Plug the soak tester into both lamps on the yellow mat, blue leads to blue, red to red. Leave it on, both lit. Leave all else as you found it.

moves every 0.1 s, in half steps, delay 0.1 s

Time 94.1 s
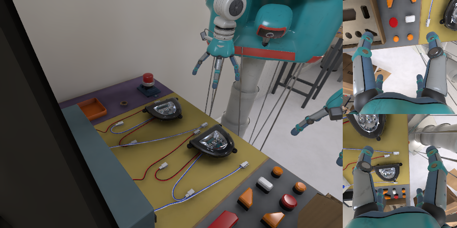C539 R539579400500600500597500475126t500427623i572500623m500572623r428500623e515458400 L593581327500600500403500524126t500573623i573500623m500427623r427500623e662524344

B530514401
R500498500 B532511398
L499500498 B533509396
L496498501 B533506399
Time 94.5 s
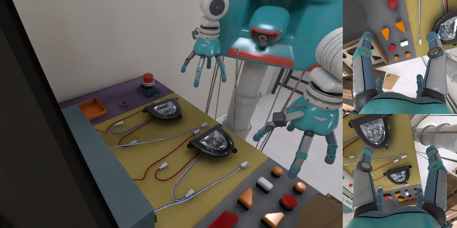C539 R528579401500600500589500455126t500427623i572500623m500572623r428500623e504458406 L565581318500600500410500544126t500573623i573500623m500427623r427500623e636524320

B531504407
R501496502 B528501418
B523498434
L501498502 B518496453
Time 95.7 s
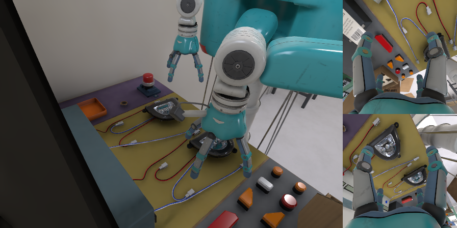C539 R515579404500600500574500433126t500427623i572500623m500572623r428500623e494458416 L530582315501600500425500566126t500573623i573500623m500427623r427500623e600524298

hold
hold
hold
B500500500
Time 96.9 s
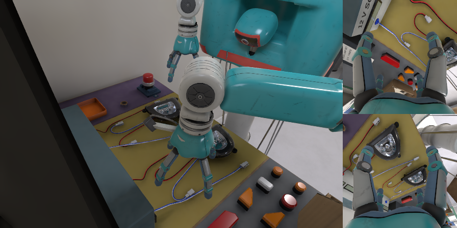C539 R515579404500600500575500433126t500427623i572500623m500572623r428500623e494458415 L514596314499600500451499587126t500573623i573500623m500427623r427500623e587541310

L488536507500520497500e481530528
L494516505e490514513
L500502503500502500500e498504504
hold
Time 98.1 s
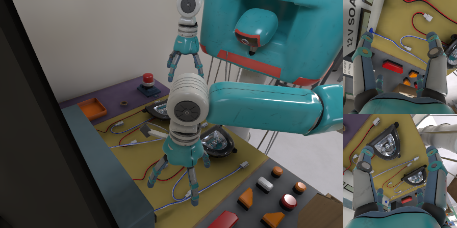C539 R515579404500600500575500433126t500427623i572500623m500572623r428500623e494458416 L512601315500600500459500591126t500573623i573500623m500427623r427500623e584544314

hold
R504498499499498498500
R509500495497494497500
R514502491497490493500
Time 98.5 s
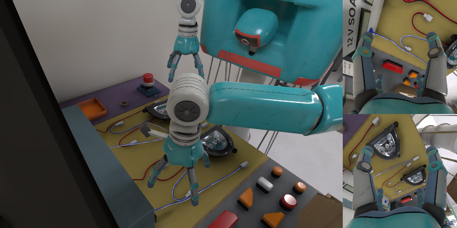C539 R516579404501600499576499435126t500427623i572500623m500572623r428500623e493458415 L512601315500600500459500591126t500573623i573500623m500427623r427500623e584544314

R518504488494484489500
R525506483491480486500e489514493
R530506480490476485500e490516490
R535506479490472482500e484520490
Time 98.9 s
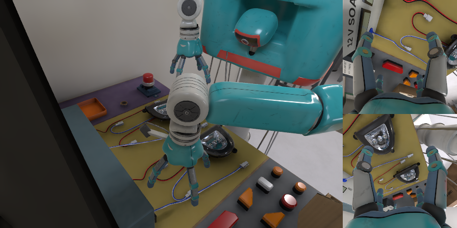C539 R521581400511599495584488447126t500427623i572500623m500572623r428500623e491461414 L512601315500600500459500591126t500573623i573500623m500427623r427500623e584544314

R542506479488468479500e480526491
R546506478485464476500e477528490
R550504482483460473500e475532492
R554502484482456471500e472534491
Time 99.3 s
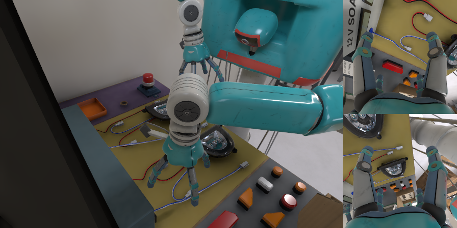C539 R532582395530595490591468473126t500427623i572500623m500572623r428500623e487466412 L512601315500600500459500591126t500573623i573500623m500427623r427500623e584545314

R556498490482452471500
R557496495480450470500
R555496501479448468500
R553494508478444466500
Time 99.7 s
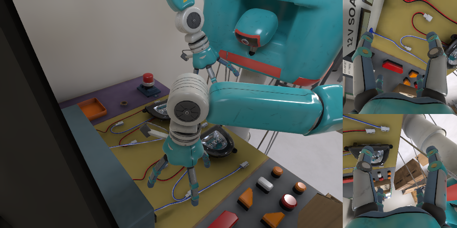C539 R544582393554584494584447513126t500427623i572500623m500572623r428500623e482475410 L512601315500600500459500591126t500573623i573500623m500427623r427500623e584545314

R549492516475442466500e468552495
R543492524475440466500e465558498
R535494531474438467500e466560499
R530496537472436469500e473562499
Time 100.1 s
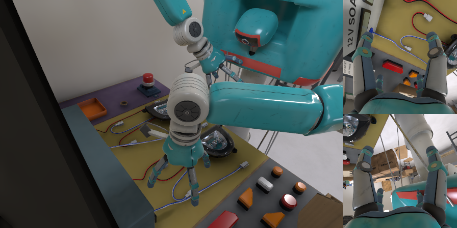C539 R554580398573567509552436556126t500427623i572500623m500572623r428500623e475487409 L512601315500600500459500591126t500573623i573500623m500427623r427500623e584544314

R523498541469434468500e474562500
R513502544468434470500e473560504
R501510543466434474500e478568505
R496514542463434473500e476568509
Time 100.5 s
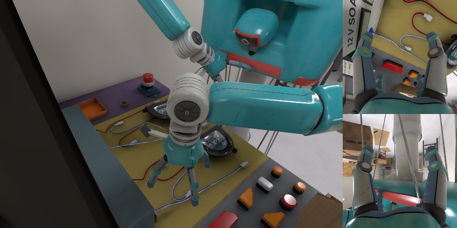C539 R557581408577555533502447585126t500427623i572500623m500572623r428500623e470500409 L512601315500600500459500591126t500573623i573500623m500427623r427500623e584544314

R498510533455432470500e479572512
R501498502500500500500e500502500
hold
hold
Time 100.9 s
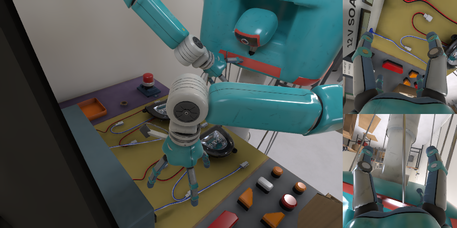C539 R556582410575554539488453588126t500427623i572500623m500572623r428500623e468504410 L512601315500600500459500591126t500573623i573500623m500427623r427500623e584544314

hold
hold
R499498498498498501500
R490498488494492502500
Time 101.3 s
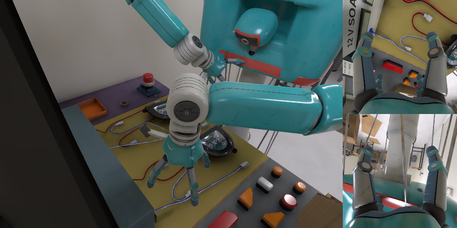C539 R556582410575554539488453588126t500427623i572500623m500572623r428500623e468504410 L512601315500600500459500591126t500573623i573500623m500427623r427500623e584544314

R479500474488486504500
R467504460482478507500
R460504450479472509500
R454504447478472510500
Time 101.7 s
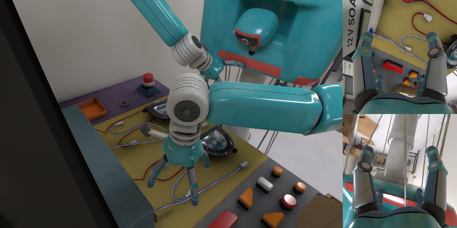C539 R549583402566562543476463590126t500427623i572500623m500572623r428500623e471500408 L512601315500600500459500591126t500573623i573500623m500427623r427500623e584544314

R456504448478472510500
R463504458479476509500
R472502469484480508500
R485498481491488505500
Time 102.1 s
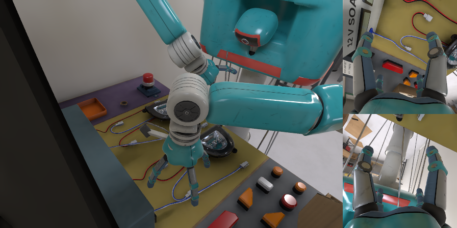C539 R541584392554572544462474589126t500427623i572500623m500572623r428500623e474497405 L512601315500600500459500591126t500573623i573500623m500427623r427500623e584544314

hold
R501498502
hold
hold
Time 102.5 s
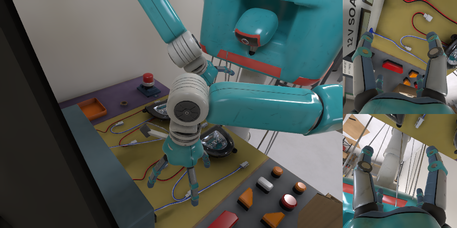C539 R540584391552573544461475589126t500427623i572500623m500572623r428500623e475497405 L512601315500600500459500591126t500573623i573500623m500427623r427500623e584544314

hold
R503496503
R504496505
hold
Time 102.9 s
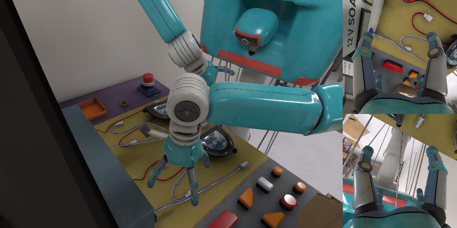C539 R540584391552573544461475589126t500427623i572500623m500572623r428500623e475496405 L512601315500600500459500591126t500573623i573500623m500427623r427500623e584544314

hold
hold
hold
R504498505497496497500
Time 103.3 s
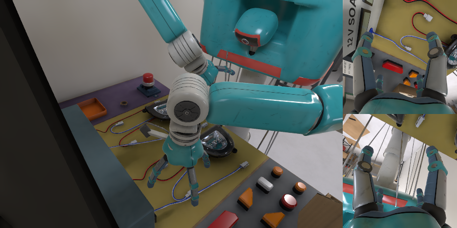C539 R540584391552573544461475589126t500427623i572500623m500572623r428500623e475496405 L512601315500600500459500591126t500573623i573500623m500427623r427500623e584544314

R506500508495486494500
R509502514492478491500e490526503
R508502516489470486500e481546508
R507504515483462483500e476556512
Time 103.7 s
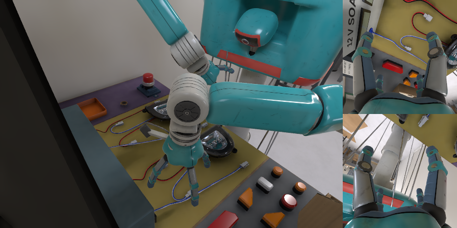C539 R542585394550572548446483582126t500427623i572500623m500572623r428500623e472502406 L512601315500600500459500591126t500573623i573500623m500427623r427500623e584544314

R504508512478458482500e477562516
R501514507472456484500e475570520 Le500504500
R493516498466454484500e476582527
R484518487461456487500e478580530
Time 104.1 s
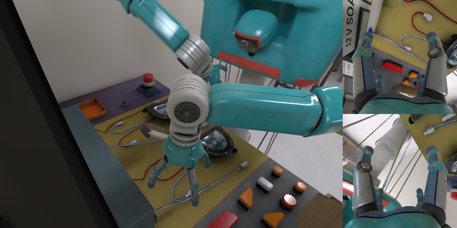C539 R541588395544576548421507560126t500427623i572500623m500572623r428500623e467517411 L512600314500600500459500591126t500573623i573500623m500427623r427500623e584544314

R475526479460460492500e480590539
R466526468456466497500e483588545
R454526460456472503500e488586551
R442528460458480511500e493586555
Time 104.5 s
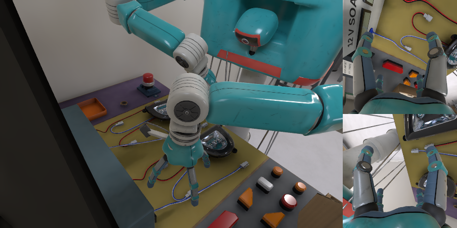C539 R533594388535588533408525532126t500427623i572500623m500572623r428500623e463536420 L512601315500600500459500591126t500573623i573500623m500427623r427500623e584544314

R429526460460488517500e497578557
R420524465465494521500e500572560
R413522473473500524500e504568559
R413520485479506525500e507558556
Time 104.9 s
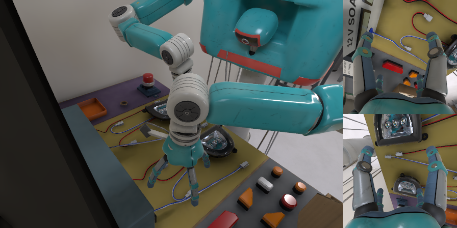C539 R516600379521597511404518521126t500427623i572500623m500572623r428500623e463552433 L512601315500600500459500591126t500573623i573500623m500427623r427500623e584545314

R415516497485508525500e507548553
R423512503489508524500e508540545
R435510509494508521500e507532538
R451506509497508515500e506522529
